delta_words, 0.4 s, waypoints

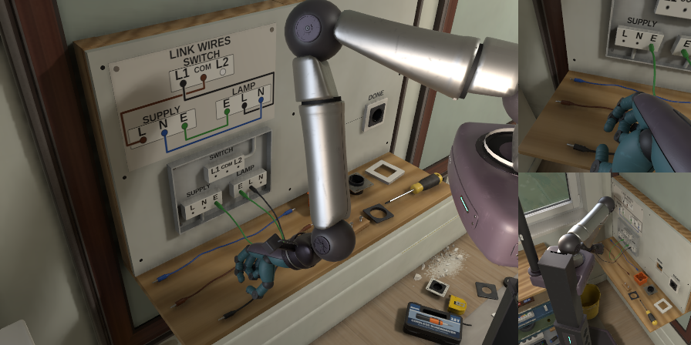R -29 737 646, -43 87 -25, -50 0 87, 8, tips 17 30 106, 18 64 108, 6 43 75, -10 40 66, -21 39 60. Base. Camera 802, 0 57 82, 100 0 0

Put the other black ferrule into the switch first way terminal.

R left 32 down 57 near 18 ccw 5 close 1t500500500i500500500m500500500l501500500 B500500500
